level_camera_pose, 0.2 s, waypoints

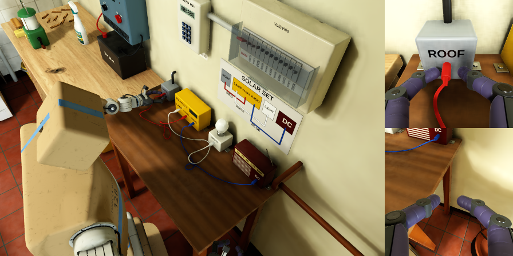R 139 1024 376, 45 53 72, 85 2 -53, 22, tips 0 -20 146, 0 19 146. L -163 1101 1225, 72 30 62, 65 0 -76, 24, tips 0 20 146, 0 -20 146. Base. Camera 1140, 0 75 67, 100 0 0
R535756344545553572585502447022t500500500i500500500 L459775556572530562565500424024t500500500i500500500 B500500500

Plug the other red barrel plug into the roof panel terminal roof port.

R535756344545552572584502446022 L458773556572530562565500424047t500513500i500487500
